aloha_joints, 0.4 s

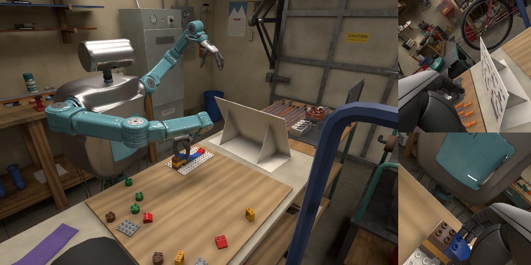R joints 93 -10 -91 53 122 -99 -104, 402 69 72, -2 -4 -100, -98 18 2, 40, tips 15 19 124, 24 74 125, 6 74 126. L joints 40 108 12 99 109 -94 12, 347 478 408, 0 0 -100, -100 0 0, 96, tips 15 12 123, 21 -106 124, 4 -106 125. Torso joints 293. Base. Camera 909 -708 657, -42 79 -45, 88 47 1
[0.702, 1.888, 0.218, 1.722, 1.904, -1.643, 0.213, 1.00, 0.015, 0.012, 0.123, 0.021, -0.106, 0.124, 0.004, -0.106, 0.125, 1.615, -0.168, -1.595, 0.929, 2.129, -1.731, -1.810, 0.42, 0.015, 0.019, 0.124, 0.024, 0.074, 0.125, 0.006, 0.074, 0.126, 0.293, 0.000, 0.000, 0.000]

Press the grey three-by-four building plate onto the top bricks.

[0.702, 1.888, 0.218, 1.722, 1.903, -1.643, 0.212, 1.00, 0.015, 0.012, 0.123, 0.021, -0.106, 0.124, 0.004, -0.106, 0.125, 1.666, -0.129, -1.585, 1.004, 2.171, -1.705, -1.789, 0.41, 0.015, 0.019, 0.124, 0.024, 0.074, 0.125, 0.006, 0.075, 0.126, 0.293, 0.000, 0.000, 0.000]
